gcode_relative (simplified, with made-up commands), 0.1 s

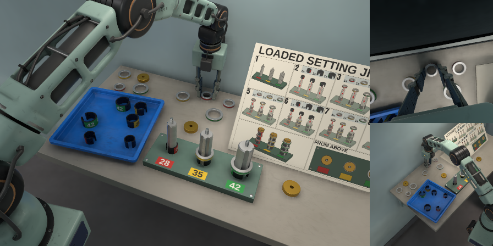R 668 -248 24, 8 -1 -100, -7 -100 1, 38. Base. Camera -133 -333 653, 70 14 -70, 22 -98 2

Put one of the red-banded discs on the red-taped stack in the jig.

G91 G1 X-5.8 Y1.1 Z11.7 A0.0 B0.0 C0.0 S28.9
